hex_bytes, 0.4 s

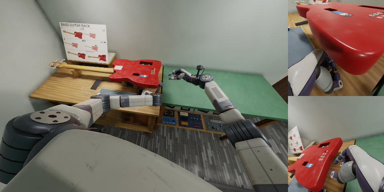R 193 472 532, -91 41 7, 8 0 100, 10, tips 15 29 125, 16 65 125, 6 44 74, -10 40 66, -21 39 59. L 47 639 502, 29 81 51, 87 0 -49, 11, tips 17 -29 107, 18 -65 108, 6 -44 74, -10 -40 66, -21 -39 60. Base. Head 26 53. Camera 1440, 0 80 60, 100 0 0

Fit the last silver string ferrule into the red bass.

800800800800800800E49800800800800800800800800800800800800800800800800800800800800800FAA80080080080083D801800800800800800800800800800800800800800800
